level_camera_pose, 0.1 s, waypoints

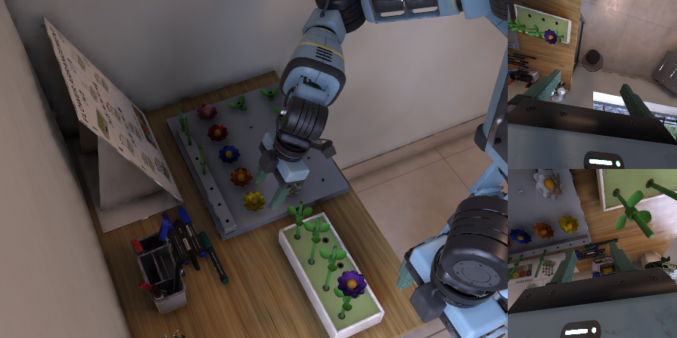R 22 1012 665, -31 94 -14, 41 0 -91, 61. L 220 711 269, 0 100 0, 42 0 -91, 110. Base. Camera 1178, -1 81 58, 100 1 0
R506753416469594486541500409061 L555678317500600500542500409110 B500500500

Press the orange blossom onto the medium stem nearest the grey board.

R496773444468594486541500409061 B499500500
